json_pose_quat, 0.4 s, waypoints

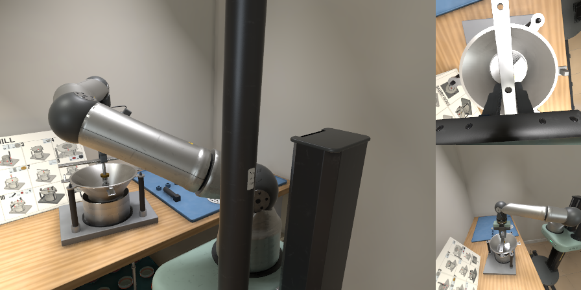R 583 126 235, 0 0 -100, -98 20 0, 22. Base. Camera -353 437 567, 72 -63 -29, -65 -76 2
{"arm": {"position": [0.583, 0.126, 0.235], "rotation": [0.002, 0.634, -0.774, 0.000], "gripper": 0.022}, "base": [0.000, 0.000, 0.000]}

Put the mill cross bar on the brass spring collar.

{"arm": {"position": [0.583, 0.126, 0.226], "gripper": 0.000}}
